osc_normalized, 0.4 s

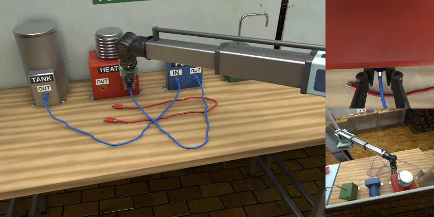R 722 -733 66, 1 -37 -93, -100 -1 0, 18. Base. Camera 803 462 684, -16 -83 -53, -98 20 -2

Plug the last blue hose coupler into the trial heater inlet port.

[-0.001, -0.001, -0.003, 0.000, -0.004, -0.007, 0.25, -0.001, 0.000, 0.002]
